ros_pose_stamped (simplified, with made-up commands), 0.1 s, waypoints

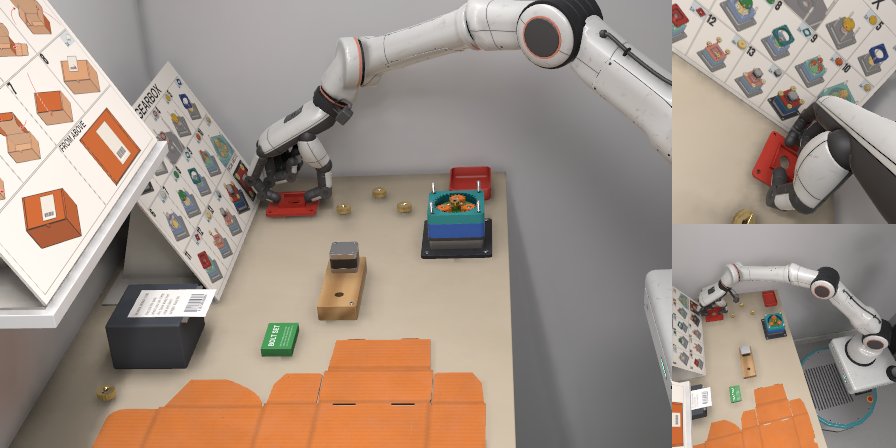R 773 -383 814, 2 0 -100, 100 -1 2, 25, tips 24 33 155, 24 96 157, 9 63 95, -14 58 85, -31 58 77. Base. Camera 423 1433 1677, 13 -89 -44, -99 -11 -9
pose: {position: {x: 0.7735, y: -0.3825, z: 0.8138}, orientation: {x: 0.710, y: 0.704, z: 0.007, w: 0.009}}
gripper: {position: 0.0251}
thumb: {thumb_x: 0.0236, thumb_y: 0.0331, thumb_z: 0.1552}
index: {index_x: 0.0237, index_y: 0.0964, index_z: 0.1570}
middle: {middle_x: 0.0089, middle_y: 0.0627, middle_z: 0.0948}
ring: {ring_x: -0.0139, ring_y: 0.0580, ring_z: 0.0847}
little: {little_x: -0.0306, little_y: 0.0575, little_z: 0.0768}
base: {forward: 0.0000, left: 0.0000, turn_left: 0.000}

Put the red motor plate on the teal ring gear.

pose: {position: {x: 0.7316, y: -0.3669, z: 0.8638}, orientation: {x: 0.713, y: 0.701, z: 0.006, w: 0.007}}
gripper: {position: 0.0096}
thumb: {thumb_x: 0.0249, thumb_y: 0.0463, thumb_z: 0.1513}
index: {index_x: 0.0257, index_y: 0.0844, index_z: 0.1520}
middle: {middle_x: 0.0089, middle_y: 0.0636, middle_z: 0.0916}
ring: {ring_x: -0.0144, ring_y: 0.0607, ring_z: 0.0813}
little: {little_x: -0.0307, little_y: 0.0584, little_z: 0.0735}
